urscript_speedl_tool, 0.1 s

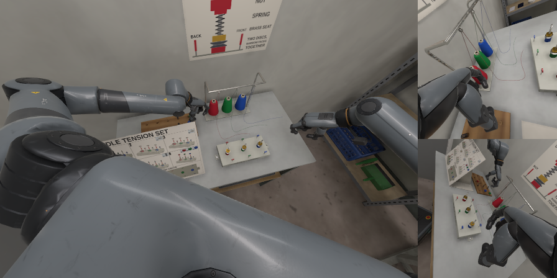R 390 518 297, 0 100 -1, -86 0 51, 19, tips 17 22 107, 26 71 109, 6 44 75, -13 40 66. L -53 595 444, -2 98 -20, -64 -17 -75, 28, tips 17 -16 108, 27 -77 109, 6 -44 75, -13 -40 67. Base. Head 22 62. Camera 740, 0 88 47, 100 0 0

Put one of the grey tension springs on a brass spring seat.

speedl(in_tool([0.000, 0.000, 0.000, 0.00, 0.00, 0.00]), a=5) # right
rq_move(204) # right
set_thumb([0.000, 0.000, 0.000]) # right
set_index([0.000, 0.000, 0.000]) # right
set_middle([0.000, 0.000, 0.000]) # right
set_ring([0.000, 0.000, 0.000]) # right
speedl(in_tool([-0.234, 0.053, -0.036, 0.08, -0.12, 0.16]), a=5) # left
rq_move(181) # left
set_thumb([0.000, 0.000, 0.000]) # left
set_index([0.000, 0.000, 0.000]) # left
set_middle([0.000, 0.000, 0.000]) # left
set_ring([0.000, 0.000, 0.000]) # left
set_base([0.000, 0.000, 0.00])
set_head([0.00, 0.00])
